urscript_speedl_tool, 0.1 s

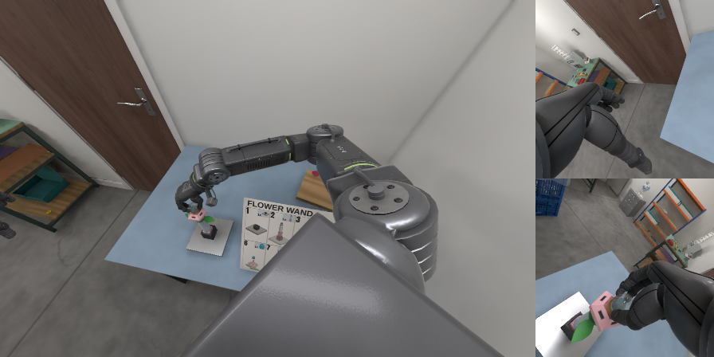R -234 500 279, -4 100 0, -100 -4 -8, 19, tips 12 24 104, 21 54 105, 4 56 105, -9 36 47, -18 35 43. L -505 316 159, 0 100 0, 70 0 -71, 81, tips 13 10 103, 18 -89 104, 3 -90 105, -11 -90 102, -24 -88 86. Base. Head -44 51. Camera 741, 0 78 62, 100 0 0

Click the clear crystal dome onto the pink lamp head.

speedl(in_tool([0.002, -0.004, 0.027, 0.00, 0.00, 0.00]), a=5) # right
rq_move(243) # right
set_thumb([0.000, 0.000, 0.000]) # right
set_index([0.000, 0.000, 0.000]) # right
set_middle([0.000, 0.000, 0.000]) # right
set_ring([0.000, 0.000, 0.000]) # right
set_little([0.000, 0.000, 0.000]) # right
speedl(in_tool([0.000, 0.000, 0.000, 0.00, 0.00, 0.00]), a=5) # left
rq_move(0) # left
set_thumb([0.000, 0.000, 0.000]) # left
set_index([0.000, 0.000, 0.000]) # left
set_middle([0.000, 0.000, 0.000]) # left
set_ring([0.000, 0.000, 0.000]) # left
set_little([0.000, 0.000, 0.000]) # left
set_base([0.000, 0.000, 0.00])
set_head([0.00, 0.00])
